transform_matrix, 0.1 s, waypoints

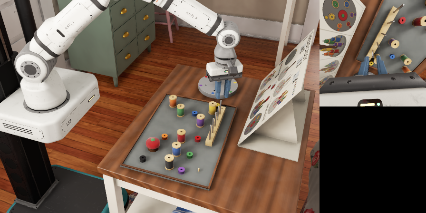R 657 195 895, 0 0 -100, -84 -54 0, 19. Base. Camera 841 -811 1595, -31 74 -60, 93 36 -3
matrix: 0.544 -0.839 -0.003 0.657 -0.839 -0.544 -0.001 0.195 0.000 0.003 -1.000 0.895; gripper: 0.019
base: 0.000 0.000 0.000

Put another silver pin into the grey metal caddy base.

matrix: 0.550 -0.835 -0.002 0.657 -0.835 -0.550 0.003 0.195 -0.004 0.001 -1.000 0.875
base: 0.000 0.000 0.001
